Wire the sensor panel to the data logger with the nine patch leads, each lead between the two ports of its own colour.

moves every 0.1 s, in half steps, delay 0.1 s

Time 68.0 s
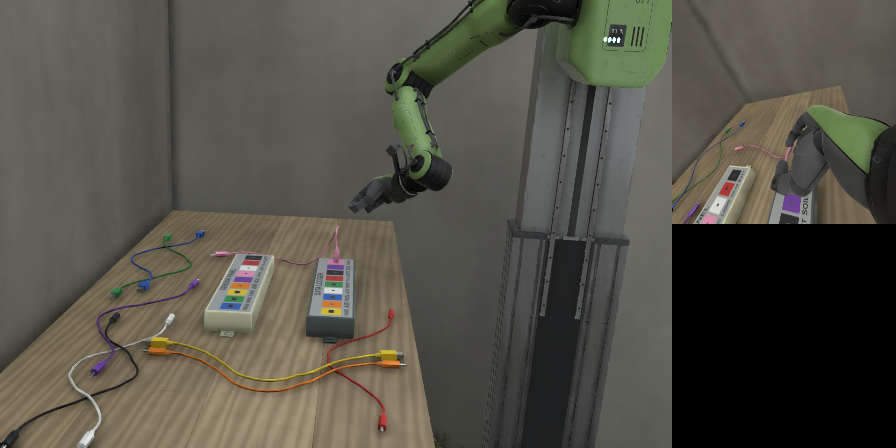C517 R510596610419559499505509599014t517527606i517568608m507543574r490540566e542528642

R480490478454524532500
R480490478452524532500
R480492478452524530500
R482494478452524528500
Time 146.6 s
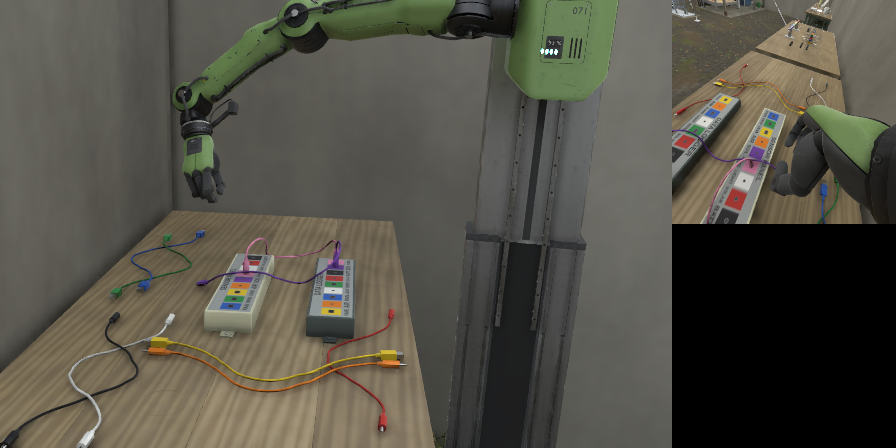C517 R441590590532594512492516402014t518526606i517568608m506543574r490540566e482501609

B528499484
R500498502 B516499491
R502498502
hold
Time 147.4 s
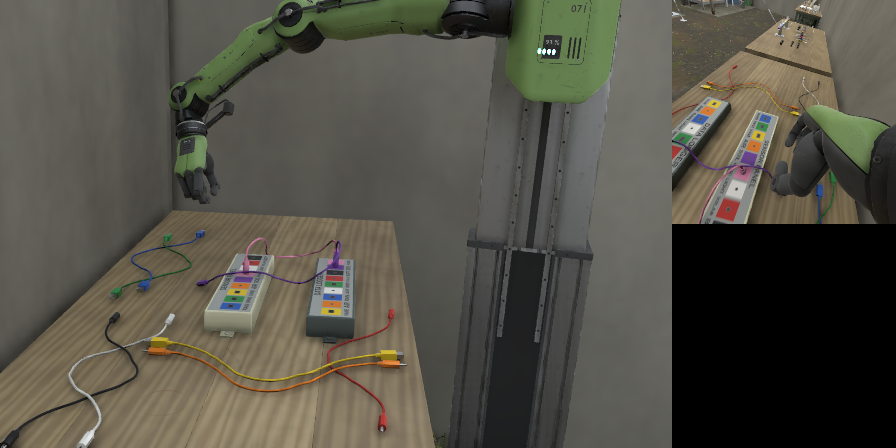C517 R439590587533594510487515402014t518526606i517568608m506543574r490540566e481500603

hold
hold
B500500500
R500492500e500492500
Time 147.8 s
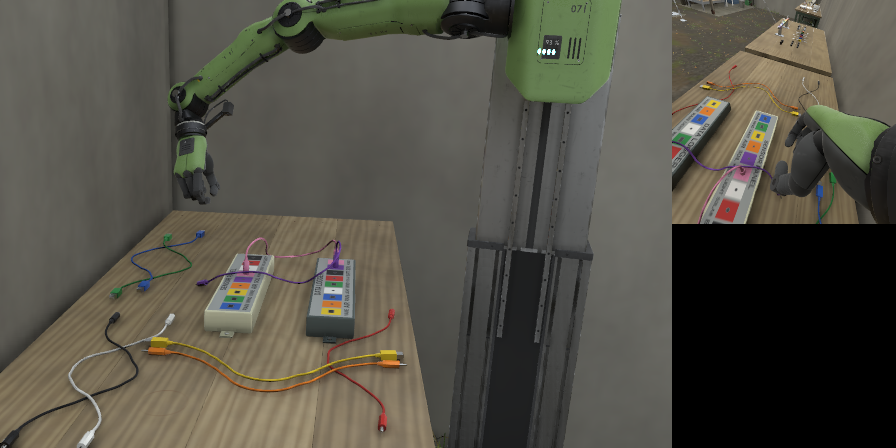C517 R439590587533594510487515402014t518526606i517568608m506543574r490540566e481500603

R500478498e500478500
R502468498e500468500
R502468500e500468500
R502480502e500480500
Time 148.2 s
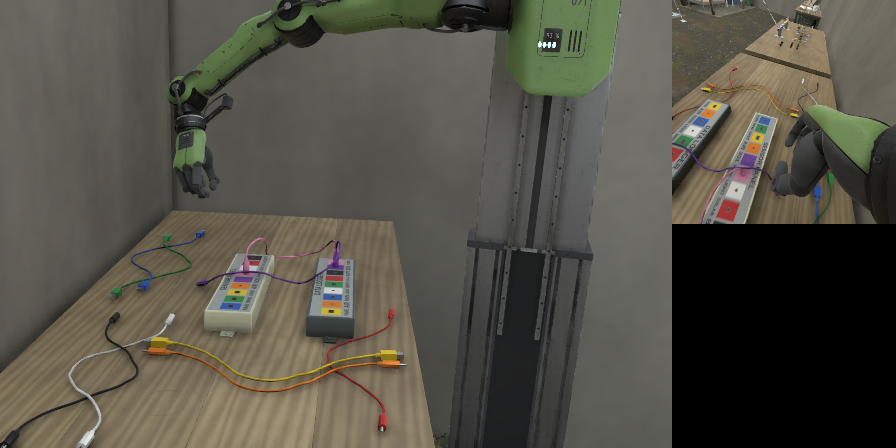C517 R438586586533594510487515402014t518526606i517568608m506543574r490540566e481496603

hold
hold
hold
hold
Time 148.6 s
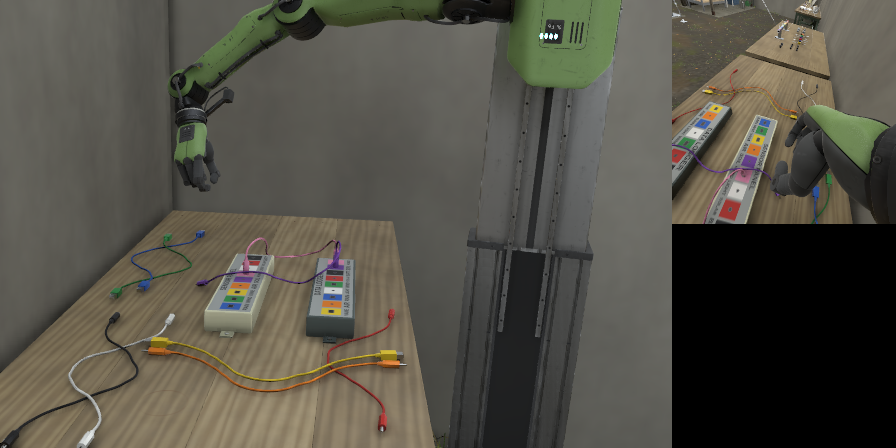C517 R439584587533594510487515402014t518526606i517568608m506543574r490540566e481494603

R502502500
R502518498502504506500
R502536498504508510500
R502552498506510516500
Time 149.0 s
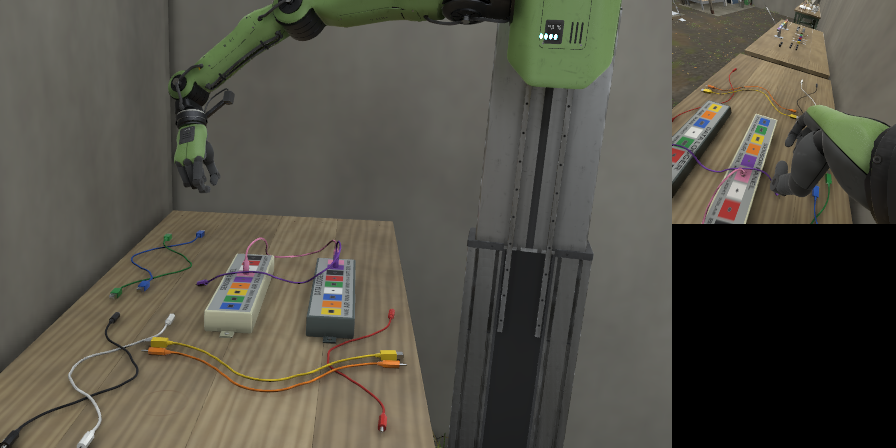C517 R439585587531594510485516402014t518526606i517568608m506543574r490540566e481494603

R502562498508512520500
R502562498510514522500
R500554498512514524500
R500548500512514524500
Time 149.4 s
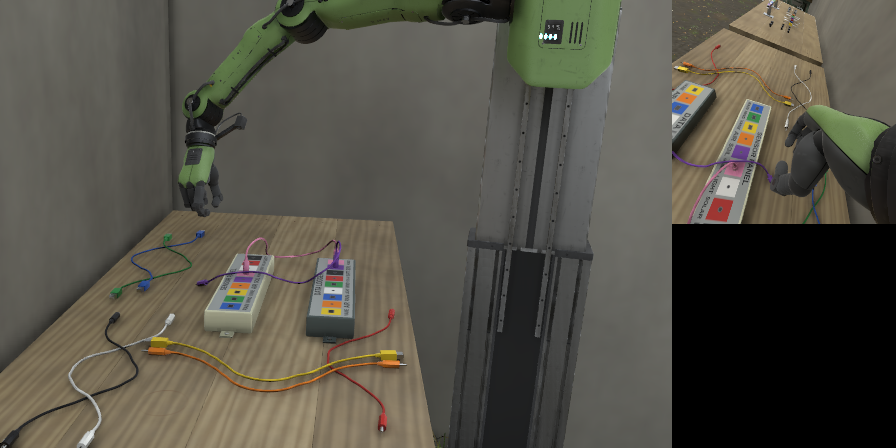C517 R439598586520597514474519405014t518526606i517568608m506543574r490540566e482496606

R500544500512514522500
R500536500510512520500
R498528500510510520500
R500518498508508516500
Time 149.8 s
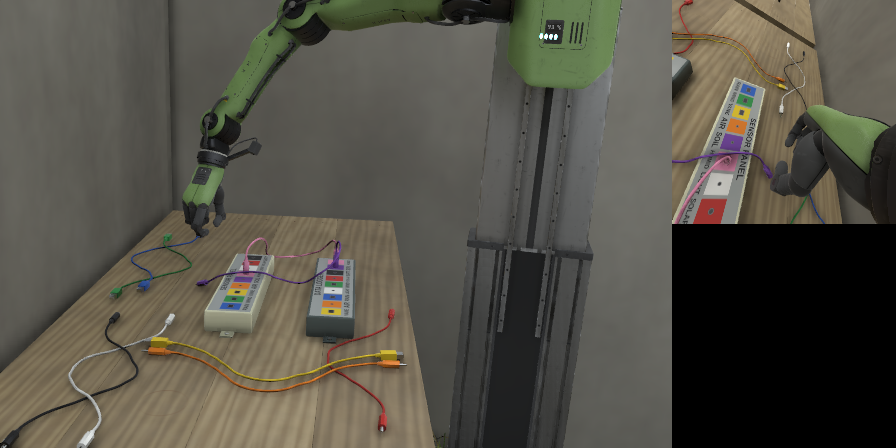C517 R438608587506597522462522410014t518526606i517568608m506543574r490540566e483497608

R502512500506506512500
R502506500504504508500
hold
R500498500
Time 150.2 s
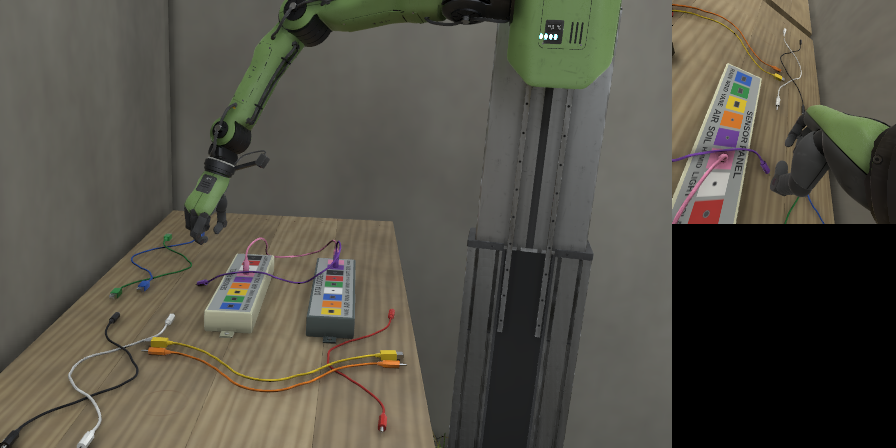C517 R438611587498596526455523413014t518526606i517568608m506543574r490540566e484497609

hold
R500500502
R496508504496494506500
R492518506492490512500
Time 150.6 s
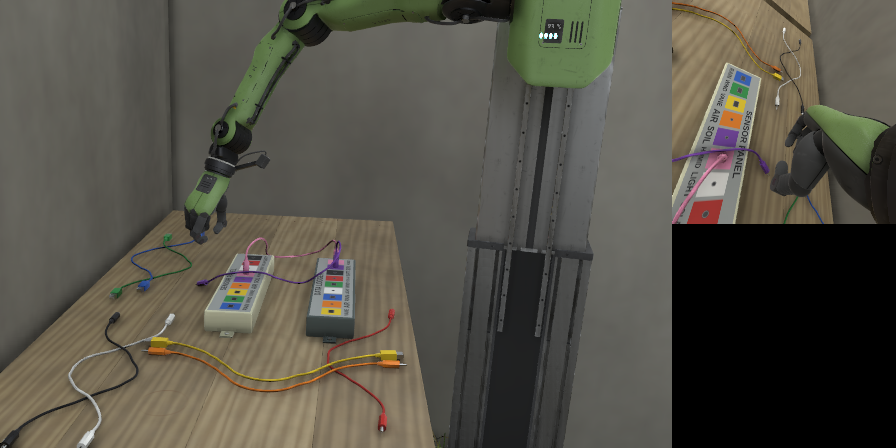C517 R438611587498596526455523414014t518526606i517568608m506543574r490540566e484497609

R488530508490490518500
R486540510492494522500
R490548510492506520500
R492554506492516516500
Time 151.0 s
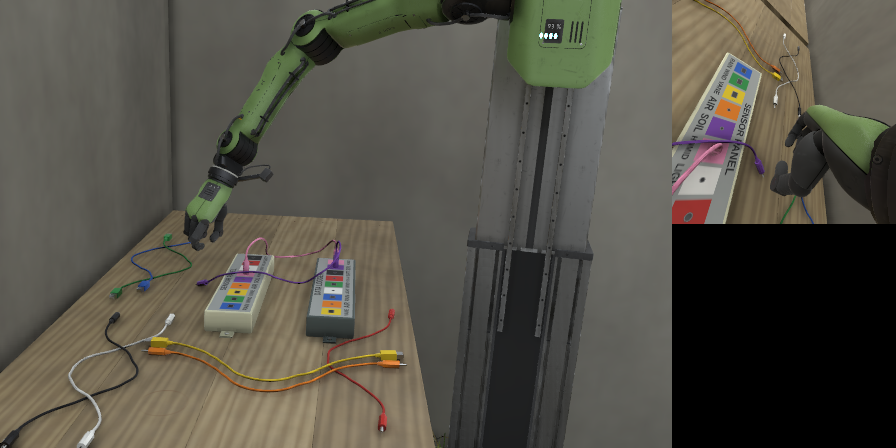C517 R435617589484597520459512410014t518526606i517568608m506543574r490540566e491508615

R494556504494522512500
R496556502494528510500
R496548502496526506500
R498538500496522504500
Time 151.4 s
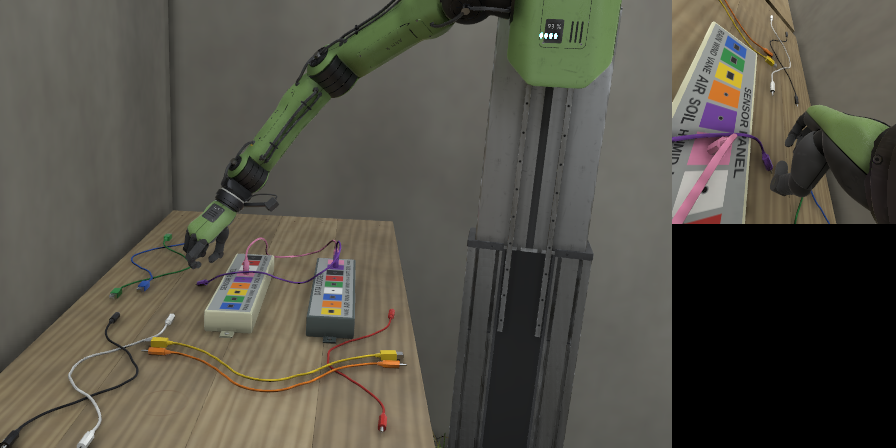C517 R433628590478596518444503417014t518526606i517568608m506543574r490540566e500525615

R498526500498516502500
R500520500500512502500
R500516500
R500514500500502502500
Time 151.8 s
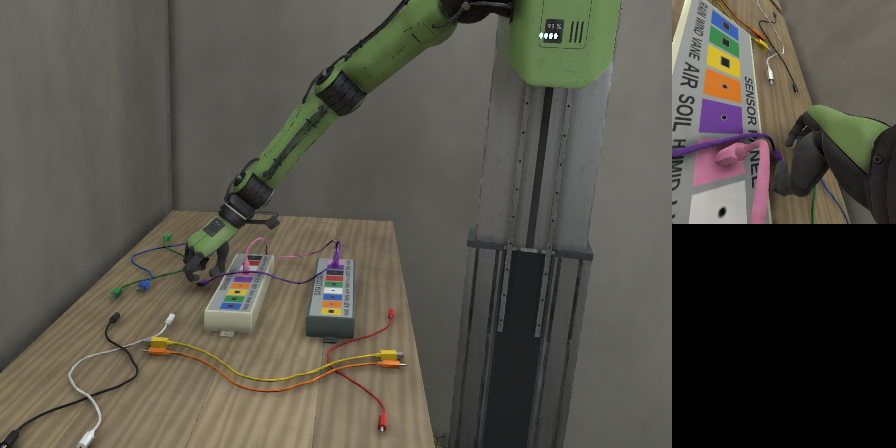C517 R433635590478596520434500425014t518526606i517568608m506543574r490540566e503533611

R500512500
R500512498500502502500
hold
R500502500
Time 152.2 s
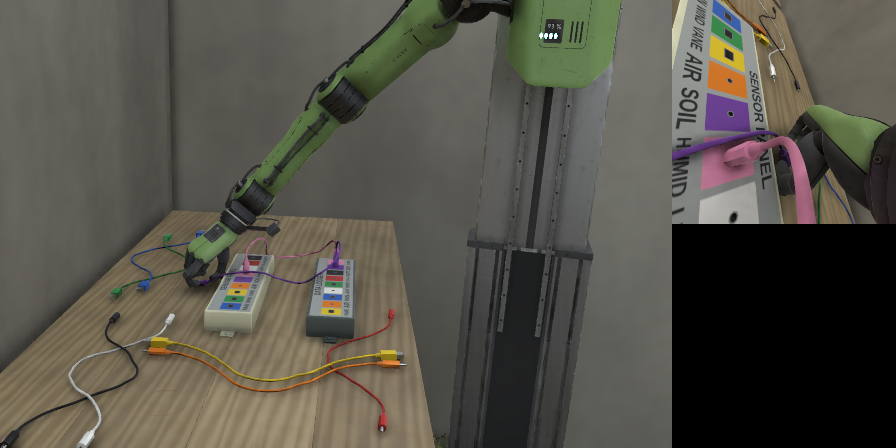C517 R433638590477595520433499426014t518526606i517568608m506543574r490540566e505536608

hold
hold
Rt500504500i500496500
Rt500505500i500495500
Ri501495500
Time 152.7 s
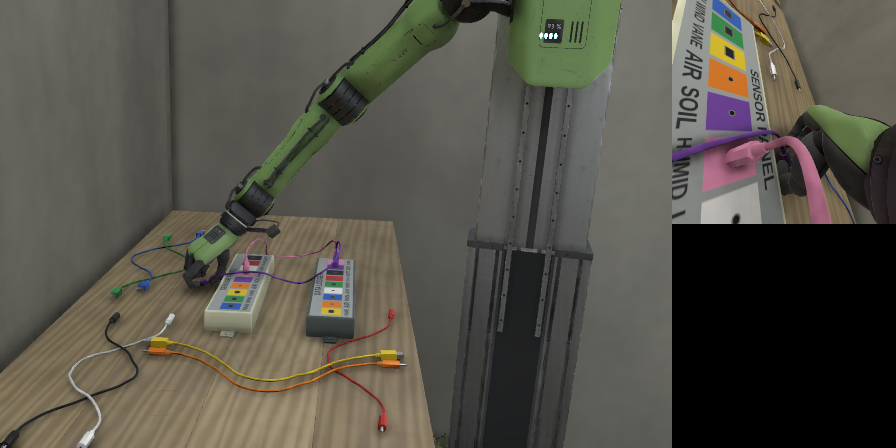C517 R433638590477595520432499426012t518528606i517566608m506543574r490540566e505537608

Ri501495500
Rt500502500i501495500
Rt500502500i500495500
Rt500503500i500495500
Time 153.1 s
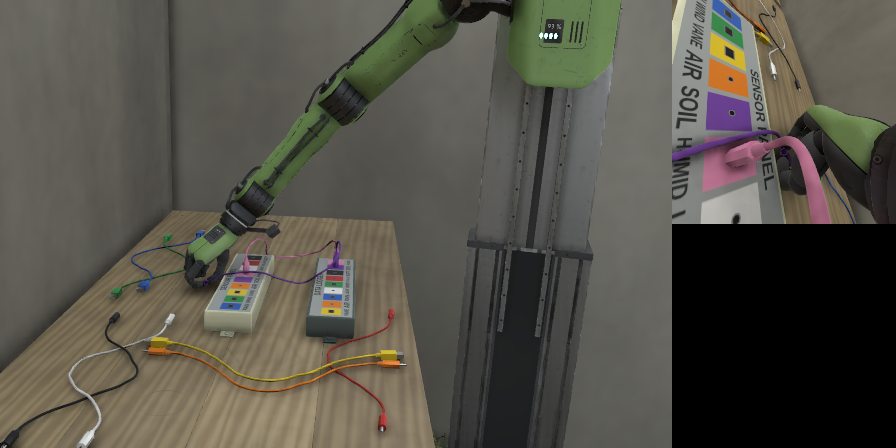C517 R433638590477595520432499426005t518532607i519560608m506543574r490540566e505537608

Rt500499499i500499499
Rt501502498i501497497m500500499r500500499
Rt501505497i501495496m500500497r500500497
Rt501507497i501493497
